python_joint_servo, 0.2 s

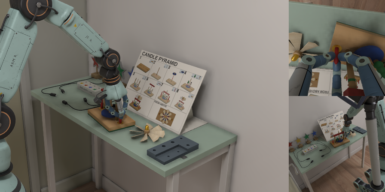R joints 4 7 115 3 31 -72, 465 -30 60, 23 0 -97, 41 91 9, 7, tips 0 -12 146, 8 6 146, -10 6 145. Torso joints 76. Base. Camera -440 -1146 724, 63 68 -38, 74 -67 2
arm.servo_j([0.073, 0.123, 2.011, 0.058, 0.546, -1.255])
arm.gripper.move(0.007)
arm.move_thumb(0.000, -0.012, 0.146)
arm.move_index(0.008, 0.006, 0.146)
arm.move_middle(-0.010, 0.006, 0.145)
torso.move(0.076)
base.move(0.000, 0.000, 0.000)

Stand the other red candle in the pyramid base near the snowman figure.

arm.servo_j([0.073, 0.126, 2.012, 0.060, 0.542, -1.257])
arm.gripper.move(0.014)
arm.move_thumb(0.000, -0.017, 0.146)
arm.move_index(0.012, 0.008, 0.146)
arm.move_middle(-0.014, 0.008, 0.145)
